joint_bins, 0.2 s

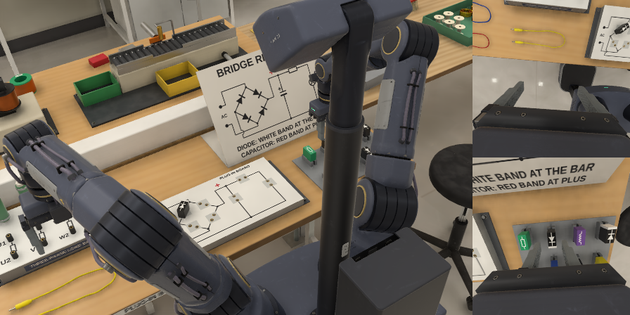R joints 24 29 8 93 -29 56 -1, 466 -372 82, 0 0 -100, 0 -100 0, 42. L joints 0 -13 -15 101 -23 86 -15, 287 392 290, 0 0 -100, 0 -100 0, 110. Torso joints 530. Base. Camera -459 377 1015, 68 -33 -65, -49 -87 -8

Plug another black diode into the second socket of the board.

129 134 126 130 126 120 129 97 128 128 128 128 128 128 128 255 128 128 128 128
